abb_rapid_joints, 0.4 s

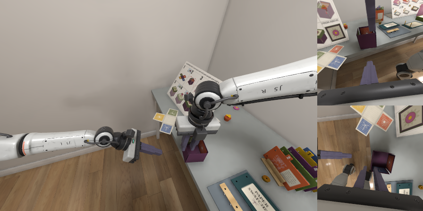R joints 119 22 -123 112 -70 61 66, 387 -81 899, -1 2 -100, 20 -98 -2, 26. L joints 57 56 -90 116 -90 25 -36, 390 40 808, 15 -78 -61, -98 -20 1, 0. Torso joints 337. Base. Camera 154 11 1315, 75 10 -65, 13 -99 0
T_ROB_R: MoveAbsJ [118.9,21.9,-123.3,112.4,-70.1,60.8,66.1], vmax, fine, tool0;
T_ROB_R: g_MoveTo 26.0;
T_ROB_L: MoveAbsJ [57.1,56.4,-90.1,115.7,-89.9,25.5,-36.0], vmax, fine, tool0;
T_ROB_L: g_MoveTo 0.0;
Set_torso [337.4];
Set_base [0.0,0.0,0.0];

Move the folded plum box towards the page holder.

T_ROB_R: MoveAbsJ [116.5,21.6,-125.7,112.6,-74.1,57.8,67.9], vmax, fine, tool0;
T_ROB_L: MoveAbsJ [57.2,56.3,-90.1,115.7,-89.9,25.6,-35.9], vmax, fine, tool0;
